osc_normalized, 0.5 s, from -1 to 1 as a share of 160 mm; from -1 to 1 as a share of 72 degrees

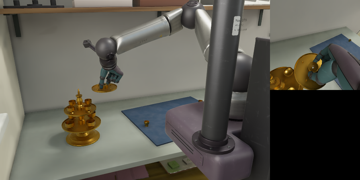R 536 267 253, 31 28 -91, 67 -74 0, 14, tips 15 26 124, 15 66 125, 7 45 63, -10 42 56, -22 41 51. Base. Camera -417 456 569, 89 -31 -34, -33 -94 -1

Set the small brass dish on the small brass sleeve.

[0.102, 0.510, 0.053, -0.003, -0.003, 0.028, 1.00, 0.000, 0.000, 0.000, 0.000, 0.000, 0.000, 0.000, 0.000, 0.000, 0.000, 0.000, 0.000, 0.000, 0.000, 0.000, 0.000, 0.000, 0.000]
